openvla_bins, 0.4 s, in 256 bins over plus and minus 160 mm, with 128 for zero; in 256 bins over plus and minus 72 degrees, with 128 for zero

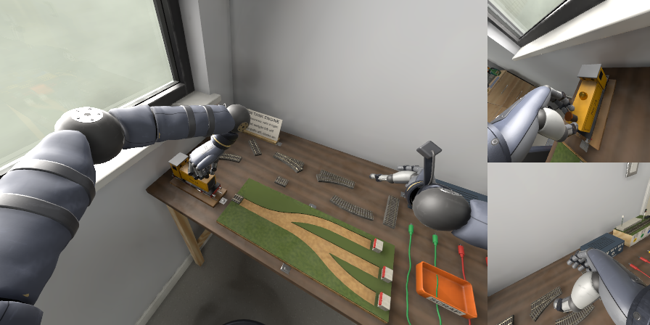R 402 30 558, -20 -9 98, 97 -18 18, 75, tips 15 2 124, 21 92 125, 4 92 125, -12 93 122, -28 94 107. L -123 34 655, 0 70 72, 95 -22 22, 23, tips 15 -28 125, 24 -65 125, 6 -66 125, -10 -41 63, -22 -39 59. Base. Camera 612, 0 -70 -72

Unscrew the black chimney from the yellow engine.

128 128 128 128 128 128 201 128 128 128 128 128 128 128 128 128 128 128 128 128 128 128 128 128 128 128 134 134 60 128 128 128 128 128 128 128 128 128 128 128 129 128 128 128 128 128 128
